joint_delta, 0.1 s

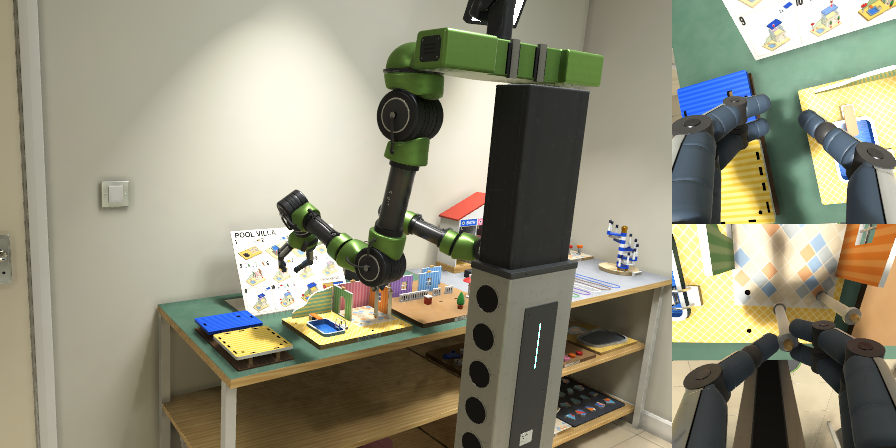R joints -26 3 103 32 -95 113, 432 3 144, 1 -11 -99, 16 -98 11, 8, tips 0 -12 145, 12 13 146, -12 12 146. L joints 13 3 111 37 -106 59, 548 259 206, 50 7 -87, -29 -93 -24, 24, tips 0 21 145, 12 -20 146, -12 -19 146. Torso joints 744. Base. Camera -938 1119 680, 81 -56 -19, -56 -83 5

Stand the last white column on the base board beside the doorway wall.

R457545427493549520492t500507497i500492497m500495498 L500499502501500500501t500500500i500500500m500500500 B500500500
